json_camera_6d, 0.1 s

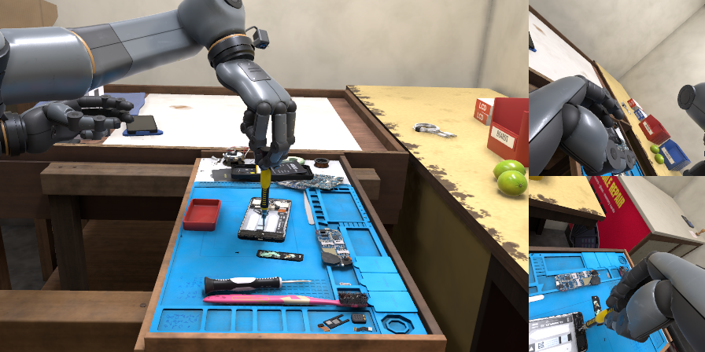R 3 -27 693, -4 94 33, 66 27 -70, 3, tips 17 35 123, 24 57 124, 6 54 124, -14 43 56. L -227 -91 760, 100 7 -3, -6 40 -92, 43, tips 17 -17 124, 26 -76 125, 6 -76 125, -13 -40 67. Camera 353, 3 -93 -36
{"right": {"position": [0.003, -0.027, 0.693], "rotation": [0.748, -0.194, 0.634, 0.662, 0.271, -0.698], "gripper": 0.003, "thumb": [0.017, 0.035, 0.123], "index": [0.024, 0.057, 0.124], "middle": [0.006, 0.054, 0.124], "ring": [-0.014, 0.043, 0.056]}, "left": {"position": [-0.227, -0.091, 0.760], "rotation": [0.049, -0.915, -0.400, -0.057, 0.398, -0.916], "gripper": 0.043, "thumb": [0.017, -0.017, 0.124], "index": [0.026, -0.076, 0.125], "middle": [0.006, -0.076, 0.125], "ring": [-0.013, -0.040, 0.067]}}

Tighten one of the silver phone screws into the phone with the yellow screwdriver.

{"right": {"position": [0.004, -0.027, 0.692], "rotation": [0.515, -0.270, 0.814, 0.857, 0.193, -0.478], "gripper": 0.000, "thumb": [0.018, 0.047, 0.119], "index": [0.024, 0.050, 0.122], "middle": [0.006, 0.049, 0.122], "ring": [-0.014, 0.043, 0.056]}, "left": {"position": [-0.227, -0.091, 0.760], "rotation": [0.050, -0.915, -0.401, -0.057, 0.398, -0.916], "gripper": 0.043, "thumb": [0.017, -0.017, 0.124], "index": [0.026, -0.076, 0.125], "middle": [0.006, -0.076, 0.125], "ring": [-0.013, -0.040, 0.066]}}
